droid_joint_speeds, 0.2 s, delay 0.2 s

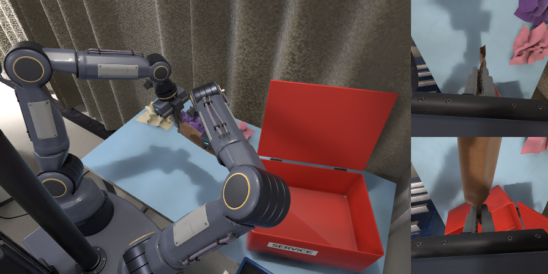R joints 20 27 65 99 -53 90 -40, 427 -149 242, 16 -20 -97, 99 9 14, 6. L joints -42 19 -18 95 -7 64 112, 438 56 242, 13 -18 -98, 99 -6 14, 6. Torso joints 514. Base. Camera -30 -438 868, 54 44 -72, 63 -78 0

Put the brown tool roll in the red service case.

[0.00, 0.00, 0.00, 0.00, 0.00, 0.00, 0.00, 0.96, 0.00, -0.01, 0.00, 0.01, 0.00, 0.00, 0.00, 0.96, 0.000, 0.008, -0.008, -0.05]
